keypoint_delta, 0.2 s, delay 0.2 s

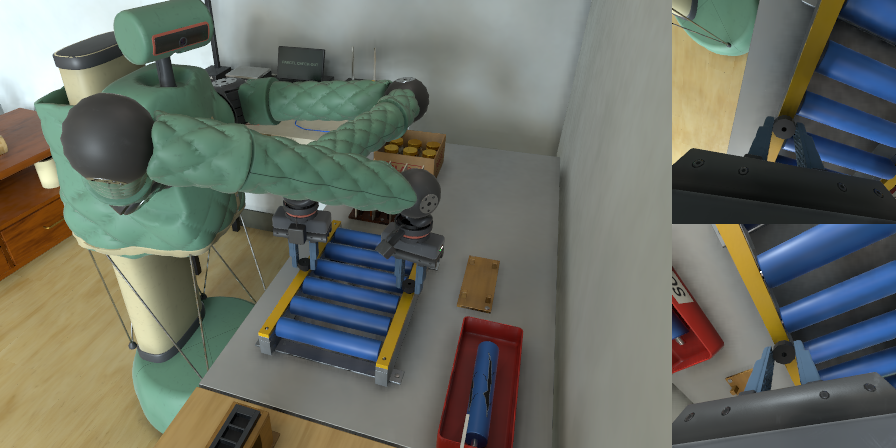R 129 682 805, 0 100 0, -87 0 49, 29. L -83 681 882, -1 100 1, 97 1 -23, 29. Base. Camera 760, -1 55 83, 100 3 0

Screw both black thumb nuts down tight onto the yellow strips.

R500500500513500492485499508 L501500500516501495483501504 B500500500
